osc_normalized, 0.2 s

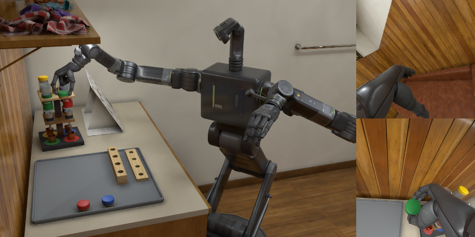R 522 -575 1146, 30 15 -94, 47 -88 1, 38, tips 15 19 124, 24 72 126, 6 72 125, -10 42 56, -22 42 51. L 497 288 1136, 50 0 -87, -87 0 -50, 96, tips 15 12 123, 21 -106 124, 4 -106 125, -13 -107 122, -28 -104 102. Base. Camera 1565 671 1665, -78 -49 -38, -54 84 1

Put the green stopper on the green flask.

[-0.061, -0.265, 0.093, 0.008, 0.007, -0.009, 0.51, 0.000, 0.000, 0.000, 0.000, 0.000, 0.000, 0.000, 0.000, 0.000, 0.000, 0.000, 0.000, 0.000, 0.000, 0.000, 0.000, 0.000, 0.000, 0.000, 0.000, 0.000, -1.00, 0.000, 0.000, 0.000, 0.000, 0.000, 0.000, 0.000, 0.000, 0.000, 0.000, 0.000, 0.000, 0.000, 0.000, 0.000, 0.000, 0.000, 0.000]
